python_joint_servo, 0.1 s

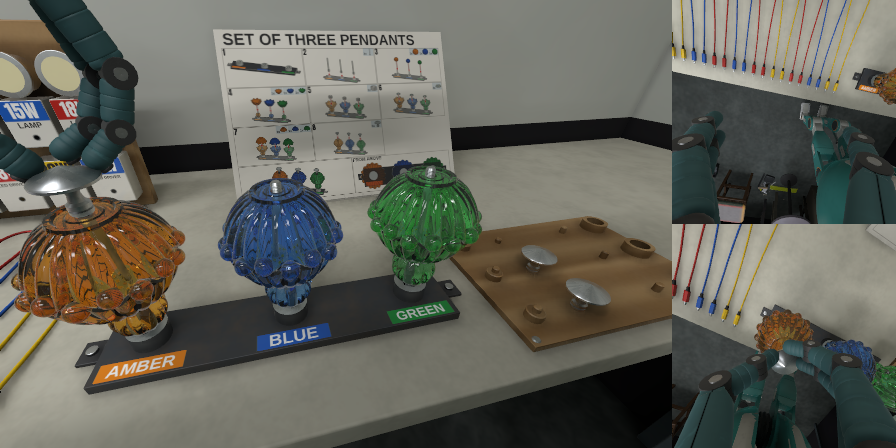R joints 116 24 -87 87 107 -79 150, 408 87 187, 0 -1 -100, 42 -91 1, 11, tips 0 -14 143, 12 7 142, -12 20 145. L joints 11 125 10 117 -55 82 -55, 335 372 292, 0 0 -100, 7 -100 0, 126, tips 0 75 145, 12 -74 147, -12 -74 147. Torso joints 470. Base. Head -18 32. Camera 193 -28 242, 80 -26 -53, -31 -95 0
right.servo_j([2.033, 0.421, -1.518, 1.519, 1.861, -1.381, 2.612])
right.gripper.move(0.011)
right.move_thumb(0.000, -0.014, 0.143)
right.move_index(0.012, 0.007, 0.142)
right.move_middle(-0.012, 0.020, 0.145)
left.servo_j([0.187, 2.181, 0.177, 2.035, -0.963, 1.428, -0.965])
left.gripper.move(0.126)
left.move_thumb(0.000, 0.075, 0.145)
left.move_index(0.012, -0.074, 0.147)
left.move_middle(-0.012, -0.074, 0.147)
torso.move(0.470)
base.move(0.000, 0.000, 0.000)
head.move(-0.312, 0.563)

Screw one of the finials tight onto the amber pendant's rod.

right.servo_j([2.030, 0.422, -1.527, 1.529, 1.860, -1.367, 2.621])
right.gripper.move(0.000)
right.move_thumb(0.000, -0.003, 0.138)
right.move_index(0.012, 0.008, 0.142)
right.move_middle(-0.012, 0.007, 0.141)
left.servo_j([0.193, 2.180, 0.176, 2.035, -0.963, 1.431, -0.964])
